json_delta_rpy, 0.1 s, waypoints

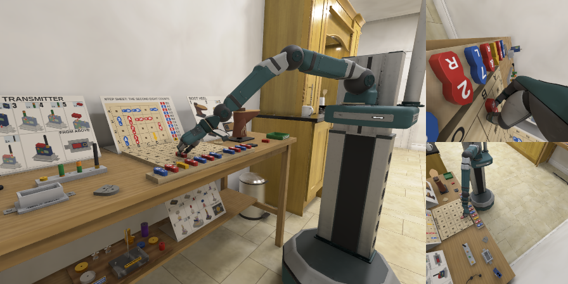R 703 -436 15, 9 -61 -79, 100 8 4, 6, tips 15 32 124, 16 61 126, 7 45 63. Base. Camera 1197 288 250, -66 -72 -21, -74 68 1

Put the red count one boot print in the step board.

{"arm": {"position": {"x": 0.0, "y": 0.0, "z": 1.8}, "rotation": {"roll": 0.0, "pitch": 0.0, "yaw": -0.1}, "grip": 0.00, "thumb": {"thumb_x": -0.1, "thumb_y": 1.1, "thumb_z": -0.5}, "index": {"index_x": 0.1, "index_y": -1.3, "index_z": -0.6}, "middle": {"middle_x": 0.0, "middle_y": 0.1, "middle_z": 0.5}}, "base": {"forward": 0.5, "left": 0.0, "turn_left": 0.0}}
